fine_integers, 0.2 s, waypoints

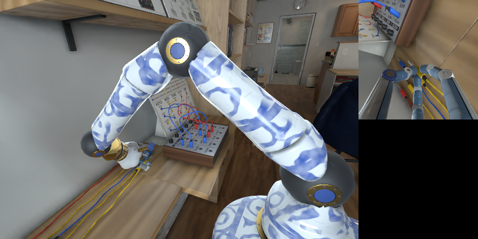R 551 -22 57, 9 -70 -71, -8 70 -71, 11, tips 0 -12 146, 13 5 146, -13 6 146. Base. Camera 120 356 459, 53 -76 -39, -83 -56 -4
55125,-2225,5695,-1740,28508,-11826,1079,0,-1207,14551,1267,466,14619,-1330,605,14625,0,0,0

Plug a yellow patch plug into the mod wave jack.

54315,-2590,9558,-1912,29690,-9206,0,0,-1181,14539,821,448,14456,-879,566,14458,14,2,-1
